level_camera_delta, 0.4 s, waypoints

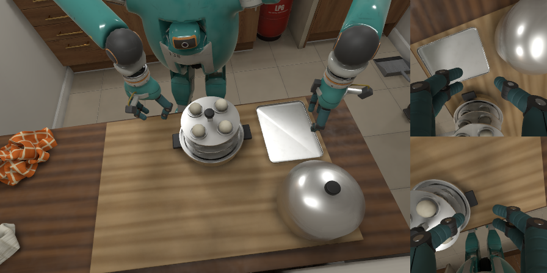R -186 558 403, 0 100 0, -98 0 18, 41, tips 0 -29 145, 12 28 146, -12 28 147. L 259 560 371, 0 100 0, -27 0 -96, 46, tips 0 32 146, 12 -31 147, -12 -31 146. Base. Camera 805, -6 86 50, 100 7 0

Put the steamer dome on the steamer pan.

R500500500500499500500t500500500i500500500m500501500 L500500500500500500501t500501500i500500500m500500500 B498535382
